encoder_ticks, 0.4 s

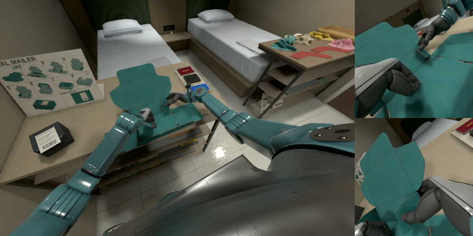R joints 38 23 -17 55 92 -51 19, 608 -190 51, 3 96 -26, 92 -13 -36, 57, tips 15 11 124, 21 83 125, 4 83 125. L joints 44 2 -55 76 17 -53 37, 535 -81 17, 3 -24 -97, -92 38 -12, 0, tips 14 -43 123, 20 -49 125, 5 -47 122. Torso joints 316. Base. Head -27 53. Camera 128 -32 563, 54 -27 -80, -45 -89 0
2477,2313,1853,2670,3100,1466,2265,57,15,11,124,21,83,125,4,83,125,2545,2074,1423,2910,2239,1443,2466,0,14,-43,123,20,-49,125,5,-47,122,316,0,0,2048,1742,2654

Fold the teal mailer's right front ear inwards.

2497,2342,1878,2630,3127,1416,2232,59,15,9,124,21,83,125,4,83,125,2539,2069,1418,2878,2241,1465,2462,0,19,-71,109,19,-30,115,5,-40,120,315,0,0,2048,1742,2654
